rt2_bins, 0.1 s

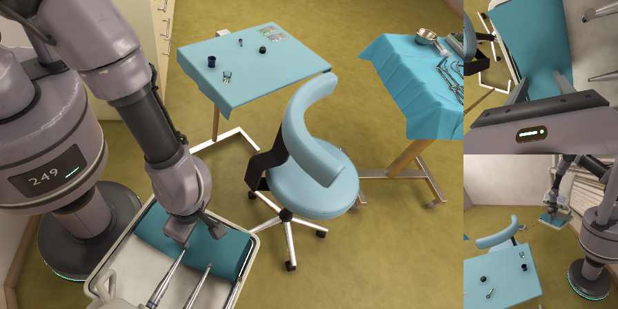R 458 162 23, -3 9 -100, 33 -94 -9, 62. Camera 653 9 665, -36 48 -80, 70 70 11

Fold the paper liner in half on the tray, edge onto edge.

0 129 125 127 128 127 128 139
